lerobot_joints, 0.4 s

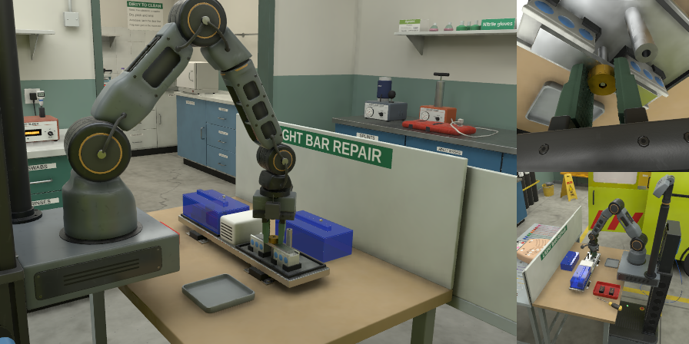R joints 11 34 120 0 26 -57, 438 -73 92, 0 0 -100, 72 -69 0, 23. Torso joints 581. Base. Camera -241 -951 513, 57 79 -23, 81 -58 2
{"j1.pos": 11.0, "j2.pos": 33.5, "j3.pos": 120.3, "j4.pos": 0.4, "j5.pos": 26.0, "j6.pos": -57.5, "grip.pos": 24, "t1.pos": 581.4, "forward.pos": 0.0, "left.pos": 0.0, "turn_left.pos": 0.0}

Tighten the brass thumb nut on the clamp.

{"j1.pos": 10.9, "j2.pos": 33.5, "j3.pos": 120.3, "j4.pos": 0.0, "j5.pos": 25.9, "j6.pos": -20.1, "grip.pos": 13, "t1.pos": 581.4, "forward.pos": 0.2, "left.pos": 0.0, "turn_left.pos": 0.0}
